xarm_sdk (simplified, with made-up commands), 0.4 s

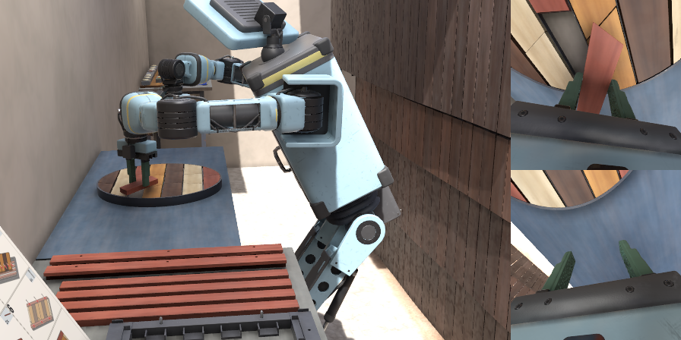R 419 -326 134, 0 0 -100, 97 -26 0, 70. L 513 65 65, 0 0 -100, -81 59 0, 40. Base. Camera 323 1853 583, -8 -96 -27, -100 9 -2
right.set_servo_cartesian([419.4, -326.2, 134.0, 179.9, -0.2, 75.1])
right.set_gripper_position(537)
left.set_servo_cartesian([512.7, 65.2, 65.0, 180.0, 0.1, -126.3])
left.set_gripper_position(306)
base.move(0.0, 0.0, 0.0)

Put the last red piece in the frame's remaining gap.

right.set_servo_cartesian([419.5, -326.2, 134.0, 179.9, -0.3, 75.1])
left.set_servo_cartesian([526.4, 31.1, 57.7, 180.2, 0.2, -92.8])
left.set_gripper_position(229)
base.move(-0.2, -0.1, 0.0)
